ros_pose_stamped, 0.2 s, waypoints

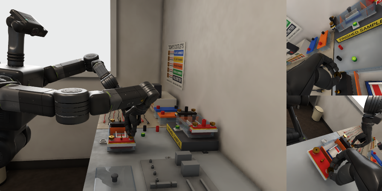R 534 -114 97, 1 0 -100, -37 93 -1, 10, tips 15 33 124, 23 59 125, 6 59 123, -10 40 66, -21 39 59. L 537 131 97, 0 0 -100, -92 -39 0, 11, tips 16 -33 124, 24 -60 126, 6 -58 123, -9 -40 66, -21 -40 59. Base. Camera 452 -1005 442, 14 97 -19, 99 -14 3
right_pose: {position: {x: 0.5340, y: -0.1144, z: 0.0973}, orientation: {x: -0.191, y: 0.982, z: -0.003, w: 0.003}}
right_gripper: {position: 0.0105}
right_thumb: {thumb_x: 0.0148, thumb_y: 0.0333, thumb_z: 0.1241}
right_index: {index_x: 0.0232, index_y: 0.0591, index_z: 0.1248}
right_middle: {middle_x: 0.0061, middle_y: 0.0586, middle_z: 0.1234}
right_ring: {ring_x: -0.0096, ring_y: 0.0399, ring_z: 0.0657}
right_little: {little_x: -0.0211, little_y: 0.0392, little_z: 0.0594}
left_pose: {position: {x: 0.5372, y: 0.1309, z: 0.0971}, orientation: {x: -0.833, y: 0.553, z: 0.002, w: 0.002}}
left_gripper: {position: 0.0111}
left_thumb: {thumb_x: 0.0156, thumb_y: -0.0329, thumb_z: 0.1242}
left_index: {index_x: 0.0239, index_y: -0.0604, index_z: 0.1255}
left_middle: {middle_x: 0.0056, middle_y: -0.0576, middle_z: 0.1232}
left_ring: {ring_x: -0.0095, ring_y: -0.0403, ring_z: 0.0664}
left_little: {little_x: -0.0213, little_y: -0.0395, little_z: 0.0593}
base: {forward: 0.0000, left: 0.0000, turn_left: 0.000}

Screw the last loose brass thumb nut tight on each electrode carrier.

right_pose: {position: {x: 0.5318, y: -0.1155, z: 0.0932}, orientation: {x: 0.337, y: 0.941, z: 0.000, w: -0.002}}
right_gripper: {position: 0.0000}
right_thumb: {thumb_x: 0.0162, thumb_y: 0.0434, thumb_z: 0.1220}
right_index: {index_x: 0.0227, index_y: 0.0553, index_z: 0.1243}
right_middle: {middle_x: 0.0061, middle_y: 0.0571, middle_z: 0.1236}
right_ring: {ring_x: -0.0096, ring_y: 0.0404, ring_z: 0.0611}
right_little: {little_x: -0.0207, little_y: 0.0393, little_z: 0.0546}
left_pose: {position: {x: 0.5367, y: 0.1310, z: 0.0929}, orientation: {x: -0.434, y: 0.901, z: 0.001, w: -0.001}}
left_gripper: {position: 0.0000}
left_thumb: {thumb_x: 0.0166, thumb_y: -0.0462, thumb_z: 0.1208}
left_index: {index_x: 0.0219, index_y: -0.0524, index_z: 0.1225}
left_middle: {middle_x: 0.0057, middle_y: -0.0556, middle_z: 0.1233}
left_ring: {ring_x: -0.0104, ring_y: -0.0403, ring_z: 0.0608}
left_little: {little_x: -0.0204, little_y: -0.0406, little_z: 0.0550}
base: {forward: 0.0007, left: -0.0004, turn_left: 0.000}
